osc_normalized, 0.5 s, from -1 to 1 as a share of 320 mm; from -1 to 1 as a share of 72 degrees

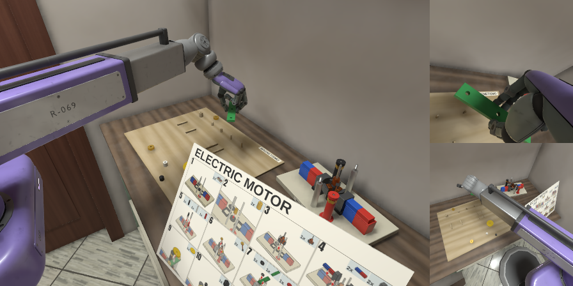R 723 222 191, -1 1 -100, 78 -63 -1, 21, tips 15 28 122, 24 63 123, 6 64 122, -8 28 64, -17 31 56. Base. Camera 282 -422 584, 41 72 -57, 86 -51 -3

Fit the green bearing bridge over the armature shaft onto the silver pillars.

[0.111, -0.419, 0.000, -0.002, 0.000, -0.308, 0.88, 0.000, 0.000, 0.000, 0.000, 0.000, 0.000, 0.000, 0.000, 0.000, 0.000, 0.000, 0.000, 0.000, 0.000, 0.000, 0.000, 0.000, 0.000]
